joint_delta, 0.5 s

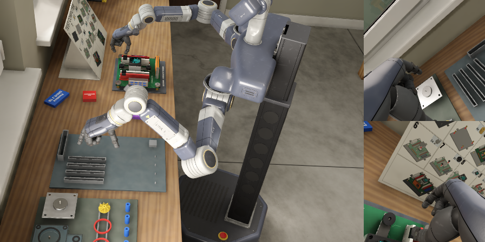R joints 35 89 -85 75 69 -62 32, 643 -152 107, 0 0 -100, 98 21 0, 24, tips 15 20 124, 15 73 126, 6 44 75, -10 40 66, -21 39 59. L joints 93 84 -46 85 74 -95 3, 380 573 252, 0 1 -100, -94 -34 -1, 72, tips 15 13 123, 15 -106 123, 6 -43 74, -10 -40 66, -21 -39 59. Torso joints 459. Base. Camera -116 1498 1293, 18 -73 -66, -94 -33 11

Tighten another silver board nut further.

R420497505546537509439501t500500500i500500500m500499500r500500500l500500500 L498507503495503496501501t500500500i500499500m500500500r500500500l500500499 T495 B500500500
